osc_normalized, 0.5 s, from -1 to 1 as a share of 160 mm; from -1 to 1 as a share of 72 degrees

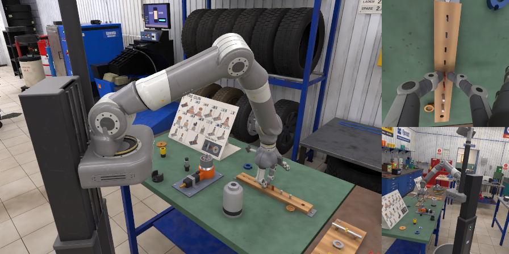R 631 171 48, 8 6 -100, 77 63 10, 6, tips 0 -16 176, 30 125 157, 0 14 178, -30 125 156. Base. Camera 229 -784 752, 8 91 -40, 100 -9 -2

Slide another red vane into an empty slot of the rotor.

[0.000, 0.000, 0.000, 0.000, 0.000, 0.000, 1.00, 0.000, 0.034, -0.010, 0.000, -0.018, 0.020, 0.000, -0.062, -0.017, 0.000, -0.025, 0.023, 0.000, 0.000, 0.000]
